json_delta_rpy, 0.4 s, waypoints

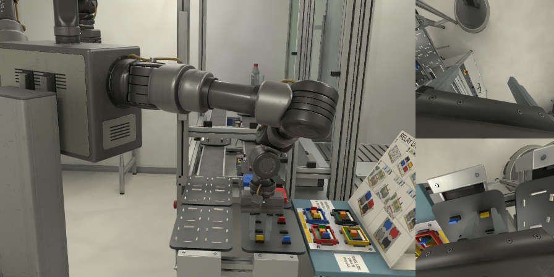R 253 -479 40, 0 0 -100, -49 87 0, 29. L 375 292 437, 0 0 -100, 0 100 0, 110. Base. Camera -732 -928 598, 82 51 -26, 54 -84 2

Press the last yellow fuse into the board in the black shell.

{"right": {"position": {"x": 0.6, "y": -0.1, "z": -1.2}, "grip": 0.00}, "left": {"position": {"x": 0.1, "y": 0.0, "z": -0.1}}}
